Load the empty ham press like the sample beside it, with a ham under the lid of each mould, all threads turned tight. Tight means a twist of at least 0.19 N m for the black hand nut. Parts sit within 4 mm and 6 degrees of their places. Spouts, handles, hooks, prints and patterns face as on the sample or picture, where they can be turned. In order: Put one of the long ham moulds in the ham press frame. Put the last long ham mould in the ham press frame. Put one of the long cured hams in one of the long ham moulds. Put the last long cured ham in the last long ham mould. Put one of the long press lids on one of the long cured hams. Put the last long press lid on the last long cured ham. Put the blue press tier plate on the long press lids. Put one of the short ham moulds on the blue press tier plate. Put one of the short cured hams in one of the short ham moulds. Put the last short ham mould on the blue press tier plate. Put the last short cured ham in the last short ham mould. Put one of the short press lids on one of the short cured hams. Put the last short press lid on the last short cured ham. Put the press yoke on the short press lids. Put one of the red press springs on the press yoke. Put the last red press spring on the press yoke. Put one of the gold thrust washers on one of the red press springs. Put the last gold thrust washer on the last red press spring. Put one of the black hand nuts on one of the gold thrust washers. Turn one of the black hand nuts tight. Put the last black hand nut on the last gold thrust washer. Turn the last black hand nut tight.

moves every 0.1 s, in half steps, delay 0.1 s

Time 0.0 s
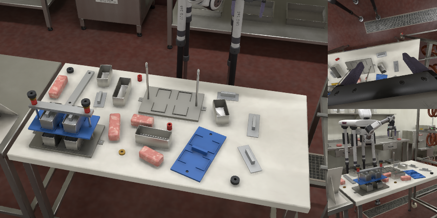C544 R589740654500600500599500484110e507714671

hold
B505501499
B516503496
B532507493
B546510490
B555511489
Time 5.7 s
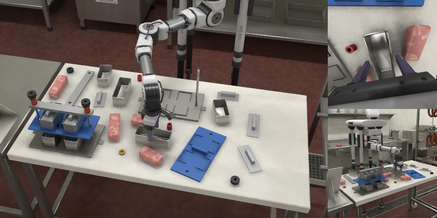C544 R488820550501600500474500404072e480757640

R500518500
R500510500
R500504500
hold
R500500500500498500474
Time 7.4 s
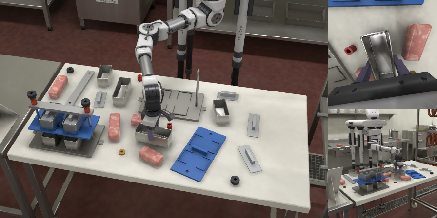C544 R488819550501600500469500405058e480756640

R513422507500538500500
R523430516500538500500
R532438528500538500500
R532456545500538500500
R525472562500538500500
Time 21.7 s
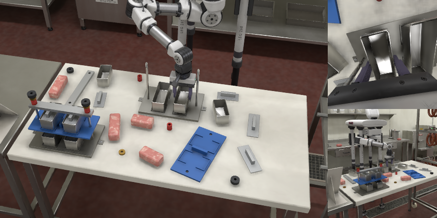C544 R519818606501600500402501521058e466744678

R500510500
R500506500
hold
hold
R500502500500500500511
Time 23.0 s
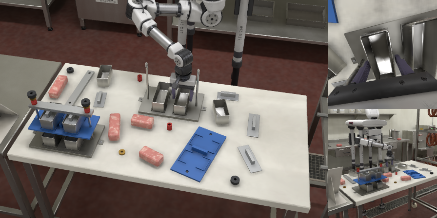C544 R519821606500600500402500521069e466745677

R497468500
R488444499500498500500
R474428496500496500500e501472526
R448428487500494500500e502476528
R426438476500492500493e500486524
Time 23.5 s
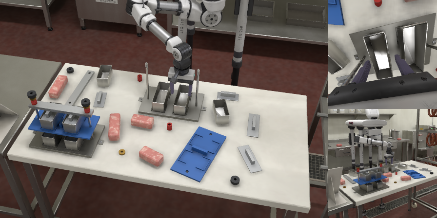C544 R517810606500600500402500520069e467741680

R412456464500492500500e499496512
R405472457500492500500e500504497
R402484452499492502500
R401492449500492503500
R402498447500492503500
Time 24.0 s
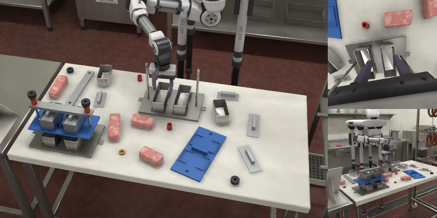C544 R495800596501600500401501513062e466740682

R404504446499490502500
R404508446499490502500
R405512447499492502500
R405514447499492502500
R405518447499492502500
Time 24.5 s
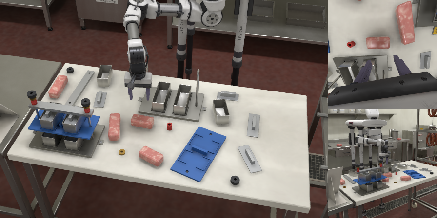C544 R470800582500600500400500505062e467744673

R406522445500490503500
R412528447500490503500
R430540457499492502500
R449548471499494502500
R473546483
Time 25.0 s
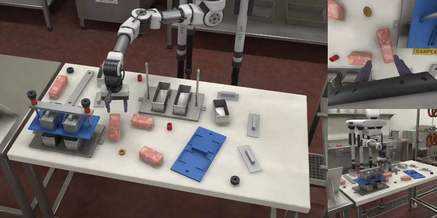C544 R448807569501600500400501497062e472750656

R490536493
R501522498
R500512500
R500504500
hold
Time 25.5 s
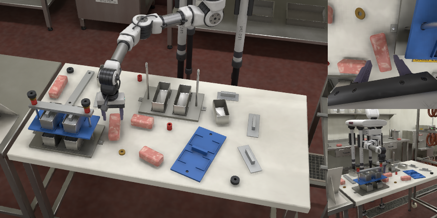C544 R444815567500600500400500495062e473755653

hold
hold
R500510500
R501522498
R503532500
R500534500
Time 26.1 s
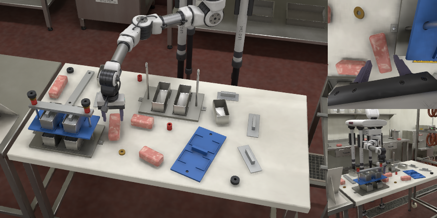C544 R444817567500600500400500495062e473756653

R500532500
R500526500
R500518500
R500512500
hold
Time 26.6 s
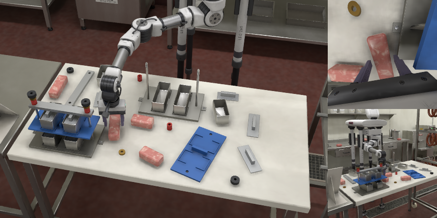C544 R444824567500600500400500496062e473759653

hold
R500500500500500500482
hold
hold
hold
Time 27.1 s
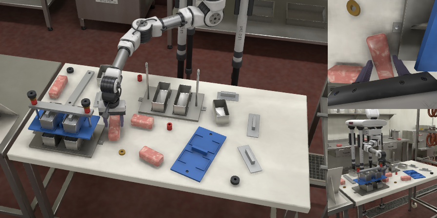C544 R444825567500600500400500496049e473760653

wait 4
R500486500
R504468501
R520444502500504500500
R541426508500508500500
R565424509500508500500
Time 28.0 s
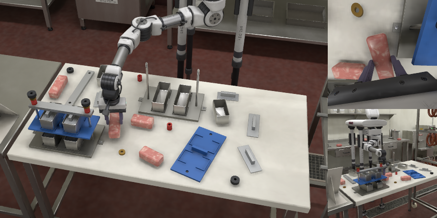C544 R446819567500600500400500497048e472757654

R582434512498508499500
R593446515498508499500
R597454516501508498500
R600458515501508498500
R600462518501508498500
